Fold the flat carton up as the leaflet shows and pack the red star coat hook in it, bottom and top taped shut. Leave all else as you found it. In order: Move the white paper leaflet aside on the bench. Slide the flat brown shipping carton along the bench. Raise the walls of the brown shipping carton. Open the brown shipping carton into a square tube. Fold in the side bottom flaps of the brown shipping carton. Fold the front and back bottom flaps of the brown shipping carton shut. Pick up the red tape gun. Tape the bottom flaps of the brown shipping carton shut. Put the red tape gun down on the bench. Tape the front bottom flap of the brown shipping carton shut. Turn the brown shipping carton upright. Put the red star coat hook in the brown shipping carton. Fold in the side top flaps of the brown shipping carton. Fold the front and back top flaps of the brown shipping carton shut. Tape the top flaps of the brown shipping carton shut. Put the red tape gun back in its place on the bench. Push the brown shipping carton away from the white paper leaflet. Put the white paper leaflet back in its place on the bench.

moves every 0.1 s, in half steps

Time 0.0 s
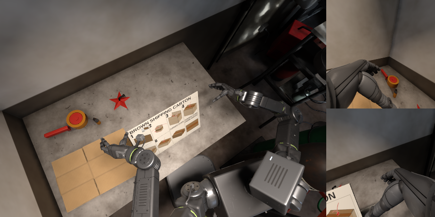C569 R587705348421560488497516599081t513490603i518589604m503590605r489590602l476588586e691706318 L469680281473567570595507530081t513510603i518411604m503411605r489410602l476412586e508636184

R502498499 L502498499
E490503
E464511
E431522
E402531
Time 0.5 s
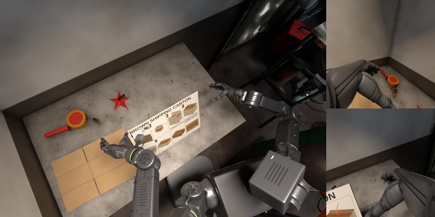C569 R587705348421560488497516599081t513490603i518589604m503590605r489590602l476588586e691706318 L469680281473567569595507530081t513510603i518411604m503411605r489410602l476412586e508636184

E391535
E400532
E429522
hold
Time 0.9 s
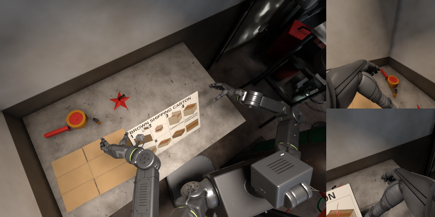C569 R587705348421560488497516599081t513490603i518589604m503590605r489590602l476588586e691706318 L469680281473567569595507530081t513510603i518411604m503411605r489410602l476412586e508636184

hold
hold
hold
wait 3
R501496498 L501496496
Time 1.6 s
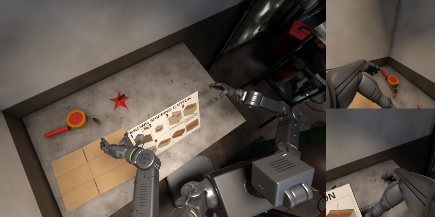C569 R587705348421560488497516599081t513490603i518589604m503590605r489590602l476588586e691706318 L469680281473567569595507530081t513510603i518411604m503411605r489410602l476412586e508636184

R501490498e500492500 L501490496e500492500
R501482498e500482500 L501480498e499482502
R501470498e500470500 L501470498e497470503
R501460498e500460500 L503460499e497460503
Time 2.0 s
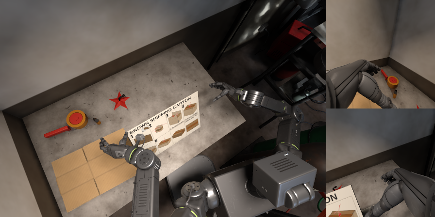C569 R587702348421560488497516599081t513490603i518589604m503590605r489590602l476588586e691703318 L469677281473567569595507531081t513510603i518411604m503411605r489410602l476412586e508634184

R503450499e500452500 L503450499e499452502
R503442499e499448502 L503442499e502448501
R503436499e497446503 L501436498e504446499
R501438498e497446501 L501438498e503446499
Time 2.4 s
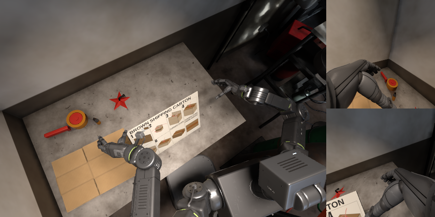C569 R587693348421560488497516599081t513490603i518589604m503590605r489590602l476588586e691695318 L469668281473567569595507531081t513510603i518411604m503411605r489410602l476412586e508625184

R501440498e497446501 L501440498e502446501
R501446498e500448500 L501448496e499448502
R501448498e500448500 L501448496e499448502
R501446498e500448500 L503448497e497448501
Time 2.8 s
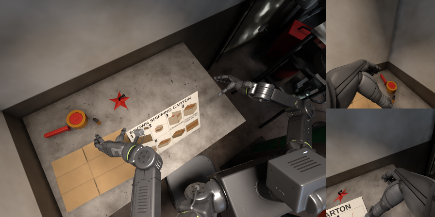C569 R587684348421560488497516599081t513490603i518589604m503590605r489590602l476588586e691686318 L469659281473567569595507531081t513510603i518411604m503411605r489410602l476412586e509616184

R501444498e500446500 L503444499e499446502
R503446499e500446500 L503446499e499446502
R503448499e500448500 L501448498e499448502
R503450499e501450498 L501448498e497448501
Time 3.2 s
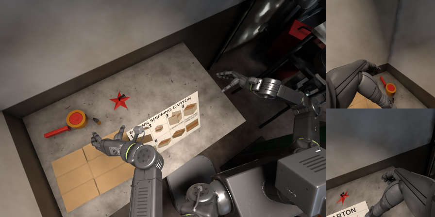C569 R587676348421560488497516599081t513490603i518589604m503590605r489590602l476588586e691677318 L469651281473567569595507530081t513510603i518411604m503411605r489410602l476412586e509608184

R501446496e500448500 L501446498e497446501
R501446496e500446500 L501446498e497446501
R501446496e500446500 L501446496e499446502
R501444498e500446500 L503444497e500446500
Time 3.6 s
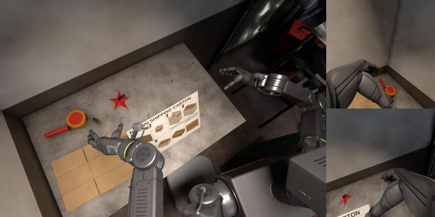C569 R587666348421560488497516599081t513490603i518589604m503590605r489590602l476588586e691668318 L469641281473567569595507530081t513510603i518411604m503411605r489410602l476412586e509599184

R501444498e500446500 L503444499e499446502
R501446498e500448500 L503446499e497446501
R503446499e500448500 L501446498e497446501
R503444499e500446500 L501444498e499446502
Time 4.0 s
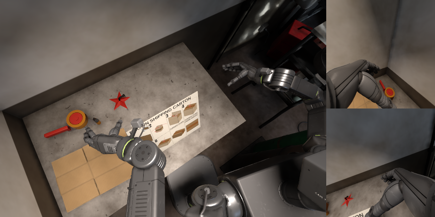C569 R587659348421560488497516599081t513490603i518589604m503590605r489590602l476588586e691659318 L469633281473567569595507530081t513510603i518411604m503411605r489410602l476412586e509590184

R503446499e500448500 L501446496e499446502
R501444498e500446500 L501444496e499446502
R501444498e500446500 L503444497e499444502
R501442498e500444500 L503442499e499444502
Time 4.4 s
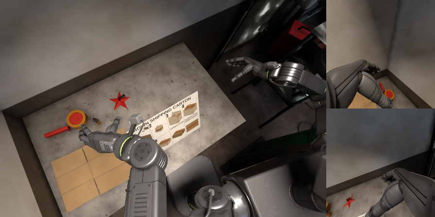C569 R587648348421560488497516599081t513490603i518589604m503590605r489590602l476588586e691650318 L469623281473567569595507531081t513510603i518411604m503411605r489410602l476412586e509581184

R501444498e500446500 L503444499e499444502
R503446497e500446500 L501446498e497446501
R503446497e500448500 L501446498e497446501
R503446497e500448500 L501446496e497446501
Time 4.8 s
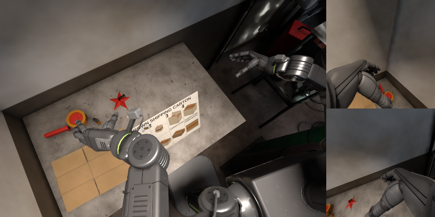C569 R587639348421560488497516599081t513490603i518589604m503590605r489590602l476588586e691641318 L469614281473567569595507530081t513510603i518411604m503411605r489410602l476412586e509571184

R501446498e500446500 L501446496e497446501
R501452498e501448498 L503452497e495446503
R501460498e503454499 L503460499e494450505
R501470498e503466499 L503470499e494462505
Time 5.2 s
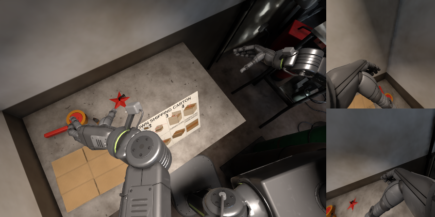C569 R587631348421560488497516599081t513490603i518589604m503590605r489590602l476588586e691632318 L469606281473567569595507530081t513510603i518411604m503411605r489410602l476412586e508563184

R501480498e501478498 L501480498e497476503
L501488498e499490502
hold
hold
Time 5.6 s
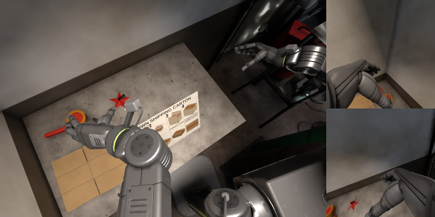C569 R587629348421560488497516599081t513490603i518589604m503590605r489590602l476588586e691630318 L469604281473567569595507530081t513510603i518411604m503411605r489410602l476412586e508560184

hold
R503498497
hold
R501500496t500501501i500499501m500498500r500498500l500499501
R474520490499494497500t500507501i500493501m500493500r500493500l500495503
R439546481498486493500t500511501i500488501m500488500r500488500l500491504
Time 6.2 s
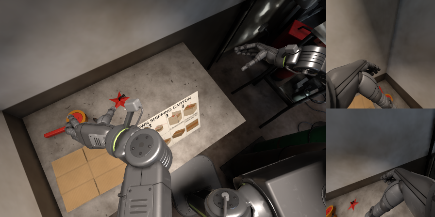C569 R587629348421560488497516599081t513491604i518588605m503589605r489589602l476587586e691630318 L469603281473567569595507530081t513510603i518411604m503411605r489410602l476412586e508560184

R410570474495478490500t500510501i500490500m500488500r500488500l500491504
R396580470495476488500m500495500r500495500l501493503
R395582467495474488500t500505500i500500499m500495500r500496500
R394582465495474488500t500502500m500499500
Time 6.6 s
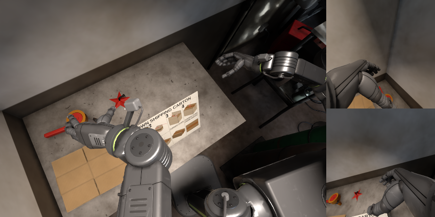C569 R571642343427564475484519597062t513502605i518576605m503577605r490577602l477577591e677636323 L469604281473567569595507531081t513510603i518411604m503411605r489410602l476412586e508560185

R396582465495474490500t500512500i500495500m500496500
R396584465493476489500t500501500i500499500m500499500
R395584467495476490500t500511500i500494500m500496500
R395584467495476488500t500496500i500501500m500501500
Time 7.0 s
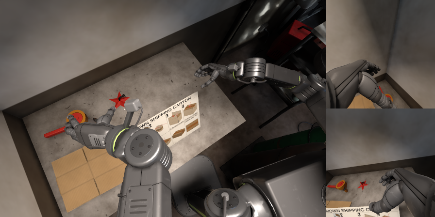C569 R553656337436567463472525593053t513508605i518574605m503574605r490575602l477576591e661642325 L469603281473567569595507531081t513510603i518411604m503411605r489410602l476412586e508560184

R395584467495476488500m500501500
R395584467495476488500m500501500
R395584467495476488500
R395582467495476490500
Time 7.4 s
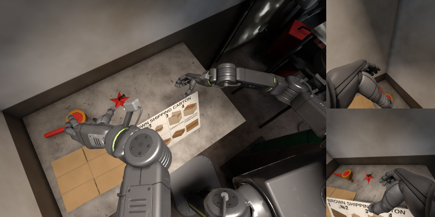C569 R535671332447570452460530587057t513505605i518574605m503574605r490575602l477576591e643645324 L469604281473567569595507531081t513510603i518411604m503411605r489410602l476412586e508560184

R395582467495476490500
R399580468495476490500
R424560476499482491500
R458532487
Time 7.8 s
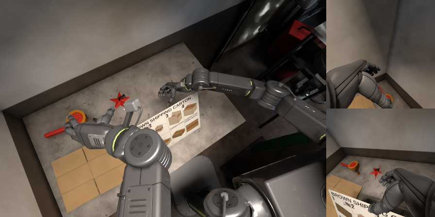C569 R518684326459571442451536579057t513505605i518574605m503574605r490575602l477576591e623645318 L468604281473567569595507531081t513510603i518411604m503411605r489410602l476412586e508560184

R487510494
hold
hold
hold
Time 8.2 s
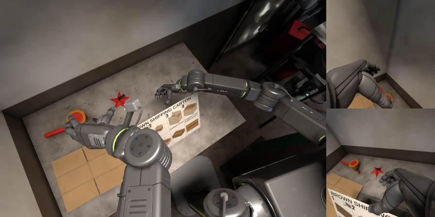C569 R517686326461572443450536579057t513505605i518574605m503574605r490575602l477576591e621645317 L469603281473567569595507530081t513510603i518411604m503411605r489410602l476412586e508560184

hold
hold
hold
hold
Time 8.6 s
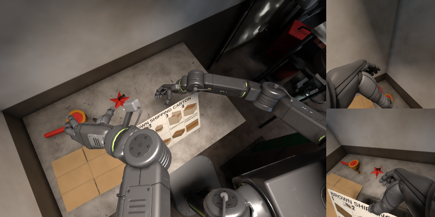C569 R516686326461572443450536579057t513505605i518574605m503574605r490575602l477576591e620645317 L468604281473567569595507530081t513510603i518411604m503411605r489410602l476412586e508560184

hold
R515534486t500503500i500496500m500496500r500496500l500496500e509498505
R523568474i500495500m500495500r500495500l500495500e519514500
R531592461t500503500m500495500r500495500l499495500
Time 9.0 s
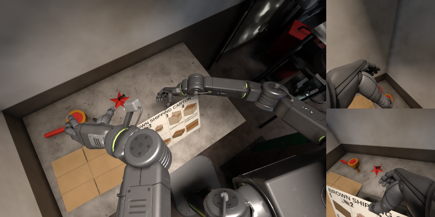C569 R518693323461572443450536579051t513507605i518571605m503570605r490571602l477572592e622645317 L469603281473567569595507530081t513510603i518411604m503411605r489410602l476412586e508559184

R532592458t500503500i500495500m500495500r500495500l499495500
R528576463t500503500i500495500m500496500r500495500
R522554471t500503500
R514530483t500504500i500498500
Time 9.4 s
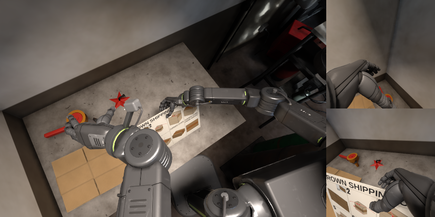C569 R522705318461572443450536579044t513510605i518566605m503566605r490566602l476568592e626652315 L469603281473567569595507530081t513510603i518411604m503411605r489410602l476412586e508560184

R507514492t500500499
Rt500508499i500496499m500497499
R503500497t500501500i500500499m500499500
Rt500501500i500501500
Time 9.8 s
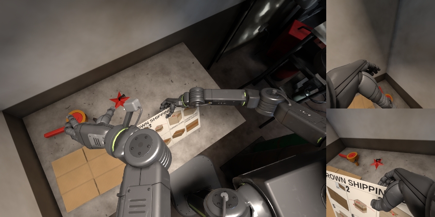C569 R523706317461572443450536579037t513515604i518563605m503564605r490566602l476568592e626652314 L469603281473567569595507530081t513510603i518411604m503411605r489410602l476412586e508560184

hold
Rt500505500i500496501m500495500r500495500l500494500
Rt500505500
Ri500495500m500495500r500495500
Rt500504500i500494500m500495500r500495500l500495500
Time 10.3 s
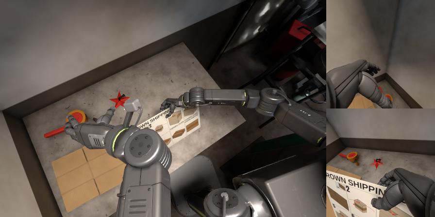C569 R523706317461572443450536579032t513517604i518561606m503561605r490562602l476562592e626652314 L469603281473567569595507530081t513510603i518411604m503411605r489410602l476412586e508560184

R503498499499500502500t500504500i500494500m500495500r500495500l500495500
Rt500504500i500494500m500495500r500495500l500495500
Rt500504500i500494500m500495500r500495500l501495500
Rt500504500i500494500m500495500r500495500l501495500
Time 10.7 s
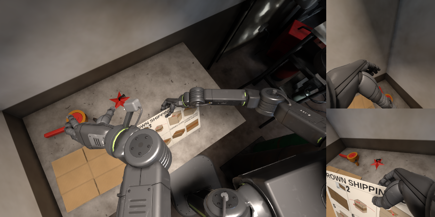C569 R523706317461572442450536579020t513522604i518554606m504554605r490555602l477556592e626653314 L469603281473567569595507530081t513510603i518411604m503411605r489410602l476412586e508560184

Rt500504500i500494500m500495500r500495500l500495500
Rt500504500i500494500m500495500r500495500l500495500
Rt500505500i500494500m500495500r500495500l500495500
Rt500501500i500493500m500495500r500495500l500495500
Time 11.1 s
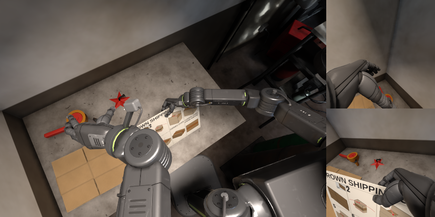C569 R523706317461572442450536579010t513525605i518547606m504548605r490549602l477550592e626653314 L469603281473567569595507530081t513510603i518411604m503411605r489410602l476412586e508560184

Rt500499500m500495500r500494500l500495500
R503500499t500503499i500497499m500499499r500494500l500494500
Rt500511497i500496498m500499499r500493500l500494500
Rt502522493i499491496m500497498
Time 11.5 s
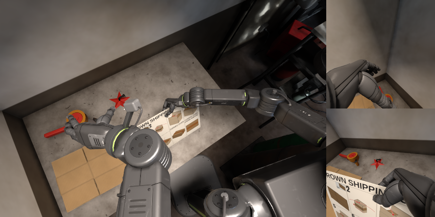C569 R523706317461572442450536579005t513526604i518541605m504545605r490542603l476543592e626653314 L469603281473567569595507530081t513510603i518411604m503411605r489410602l476412586e508560184

Rt503531486i499486493m500494497
Rt504530485i499486493m500494497
Rt503529485i499483491m500495497r500498499l500498500
Rr501494497
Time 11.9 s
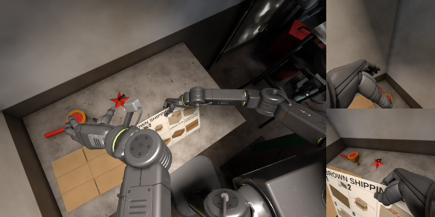C569 R523706317461572442449536578000t513531604i517541605m503541603r489540603l476540592e626652314 L469603281473567569595507530081t513510603i518411604m503411605r489410602l476412586e508560184

Ri499482491m501496498
Rl501500500
hold
hold
R510492488503502503500
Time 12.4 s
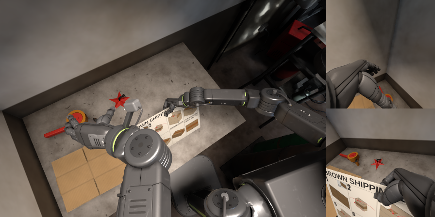C569 R523706317461572442449536578000t514530604i518540605m504540603r489538602l477540592e626652314 L469603281473567569595507530081t513510603i518411604m503411605r489410602l476412586e508560184

R516484476507502504500
R527472460512502508500
R533464449513500510500
R537460442515500511500t502525488i498484492m500497499
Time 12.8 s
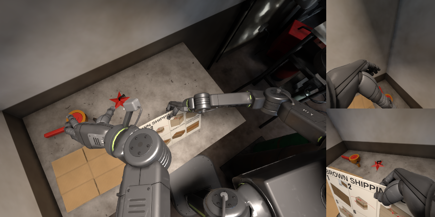C569 R526703313458574447449529581000t514531604i518541605m504541603r489539602l477540592e632654316 L468604281473567569595506530081t513510603i518411604m503411605r489410602l476412586e508560184

R539458443515500511500t502527487i498483491
R532450451513500510500t502528486i498482490m500496498
R524440463510500507500
R515424478
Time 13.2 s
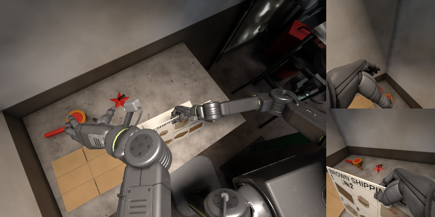C569 R531693304453575454448519583000t513531604i517541605m504540603r489538602l477540592e639656316 L469603281473567570595507530081t513510603i518411604m503411605r489410602l476412586e508560184

R507414490
R504432495
hold
hold
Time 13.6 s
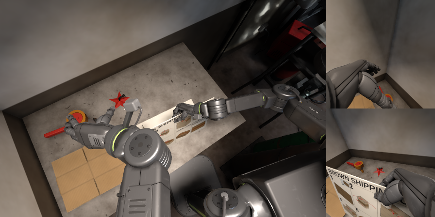C569 R532684303453575454448518583000t513531604i517541605m504540603r489538602l477540592e639652319 L469604281473567569595507530081t513510603i518411604m503411605r489410602l476412586e508560184

hold
hold
hold
hold
